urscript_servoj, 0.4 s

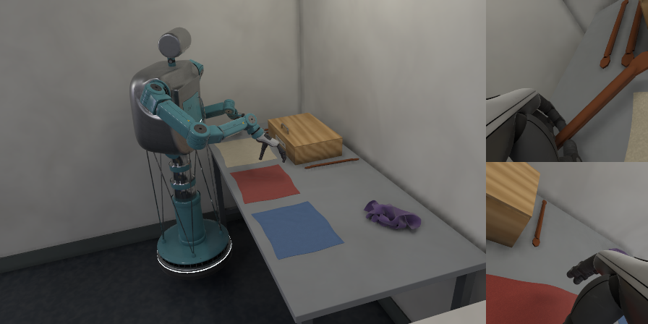R joints 63 24 -76 89 28 -72 67, 559 -94 100, 0 0 -100, 100 0 0, 96, tips 15 -12 123, 21 106 124, 4 106 125. L joints -22 10 6 131 -26 -102 80, 242 396 34, 0 0 -100, -5 -100 0, 3, tips 18 -34 106, 18 -60 107, 7 -44 64. Torso joints 360. Base. Camera 990 -1803 963, -29 85 -44, 96 28 -8
servoj([1.1030, 0.4272, -1.3315, 1.5473, 0.4841, -1.2567, 1.1664]) # right
rq_move(0) # right
set_thumb([0.015, -0.012, 0.123]) # right
set_index([0.021, 0.106, 0.124]) # right
set_middle([0.004, 0.106, 0.125]) # right
servoj([-0.3753, 0.1831, 0.1036, 2.2950, -0.4481, -1.7767, 1.4010]) # left
rq_move(247) # left
set_thumb([0.018, -0.034, 0.106]) # left
set_index([0.018, -0.060, 0.107]) # left
set_middle([0.007, -0.044, 0.064]) # left
set_torso([0.360])
set_base([0.000, 0.000, 0.0000])

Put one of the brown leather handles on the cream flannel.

servoj([-0.3995, 0.2243, -0.0697, 2.3374, -0.4872, -1.7480, 1.3753]) # left
rq_move(254) # left
set_thumb([0.018, -0.037, 0.105]) # left
set_index([0.019, -0.057, 0.106]) # left
set_middle([0.007, -0.044, 0.065]) # left
set_base([0.000, 0.000, 0.0002])
